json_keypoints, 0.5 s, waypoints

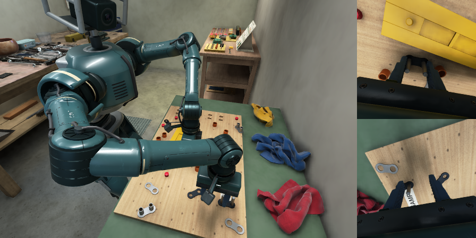R 528 -294 928, 0 0 -100, -100 5 0, 53. L 411 -87 885, 0 0 -100, -3 100 0, 41. Base. Camera 492 -609 1444, -19 78 -59, 97 24 1
{"right": {"points": [528.4, -294.2, 1048.0, 564.4, -295.9, 927.9, 491.7, -292.5, 928.1]}, "left": {"points": [410.9, -87.3, 1005.3, 410.2, -56.8, 885.3, 411.9, -118.0, 885.4]}, "base": [0.0, 0.0, 0.000]}

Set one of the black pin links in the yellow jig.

{"right": {"points": [547.5, -281.0, 1056.3, 583.5, -281.3, 936.2, 510.8, -280.5, 936.4]}, "left": {"points": [393.0, -54.0, 1043.3, 390.1, -30.8, 922.8, 389.2, -82.4, 924.0]}, "base": [-0.1, 0.0, 0.000]}
